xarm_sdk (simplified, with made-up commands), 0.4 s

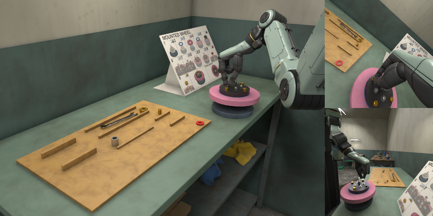R 607 -248 139, 3 1 -100, 94 34 3, 0, tips 19 46 148, 22 64 151, 8 52 90, -14 48 80. Base. Camera -116 556 493, 75 -52 -41, -57 -83 0
arm.set_servo_cartesian([607.4, -248.3, 138.6, 178.4, -0.1, 110.0])
arm.set_gripper_position(0)
arm.move_thumb(19.3, 46.0, 148.5)
arm.move_index(22.1, 63.8, 150.8)
arm.move_middle(7.5, 52.4, 89.7)
arm.move_ring(-13.5, 48.2, 79.9)
base.move(0.0, 0.0, 0.0)

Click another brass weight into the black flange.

arm.set_servo_cartesian([607.6, -248.6, 127.8, 178.2, -0.1, 110.1])
arm.move_thumb(20.3, 53.2, 146.8)
arm.move_index(24.1, 55.7, 147.8)
arm.move_middle(7.5, 52.4, 87.2)
arm.move_ring(-13.6, 48.2, 77.4)
